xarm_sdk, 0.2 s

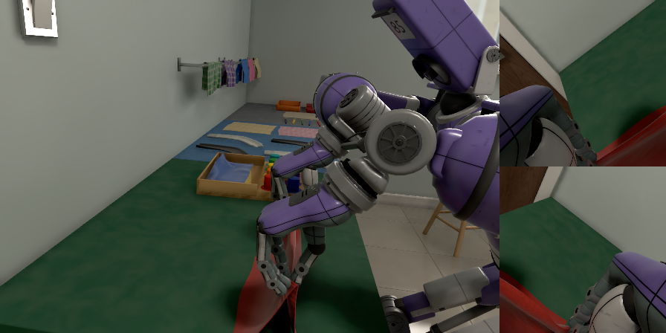R 472 226 109, 3 0 -100, 100 4 3, 0, tips 16 33 123, 21 44 124, 5 42 123, -13 47 122. L 469 433 111, 3 0 -100, -100 2 -3, 0, tips 16 -31 124, 21 -44 123, 4 -43 123, -13 -47 122. Base. Camera 467 855 385, 12 -95 -29, -99 -14 6
right.set_servo_cartesian([471.8, 225.9, 109.1, 178.4, 0.2, 92.2])
right.set_gripper_position(0)
right.move_thumb(16.0, 33.5, 123.1)
right.move_index(20.9, 44.2, 123.5)
right.move_middle(4.7, 42.1, 122.9)
right.move_ring(-12.8, 47.3, 121.9)
left.set_servo_cartesian([469.3, 433.0, 111.0, -178.3, 0.1, -91.3])
left.set_gripper_position(0)
left.move_thumb(16.4, -30.6, 123.5)
left.move_index(20.8, -43.9, 123.4)
left.move_middle(4.2, -42.6, 122.9)
left.move_ring(-12.6, -47.0, 122.0)
base.move(0.0, 0.0, 0.0)

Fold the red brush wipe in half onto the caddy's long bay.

right.set_servo_cartesian([484.4, 213.7, 139.1, 178.5, 0.1, 92.2])
right.move_thumb(20.7, 71.0, 103.9)
right.move_index(17.6, 23.5, 111.5)
right.move_middle(5.3, 34.2, 117.7)
right.move_ring(-12.8, 47.2, 121.9)
left.set_servo_cartesian([482.1, 419.8, 141.0, -178.4, 0.2, -91.3])
left.move_thumb(20.1, -70.1, 104.2)
left.move_index(17.6, -23.2, 111.0)
left.move_middle(5.6, -34.5, 117.7)
left.move_ring(-12.6, -47.4, 122.0)
base.move(0.0, 0.2, 0.0)
